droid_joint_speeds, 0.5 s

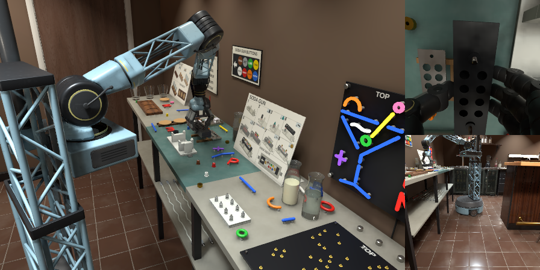R joints 9 66 48 85 -56 56 -103, 778 269 983, 0 0 -100, -93 36 0, 48, tips 0 -37 175, 30 34 178, 0 34 178, -30 34 178. Torso joints 680. Base. Camera -242 -886 1554, 62 69 -37, 74 -67 0

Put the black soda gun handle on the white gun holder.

[0.16, -0.21, 0.03, 0.37, 0.02, -0.11, 0.05, 0.79, 0.000, 0.000, 0.000, 0.000, 0.000, 0.000, 0.000, 0.000, 0.000, 0.000, 0.000, 0.000, 0.000, 0.000, 0.000, 0.000]
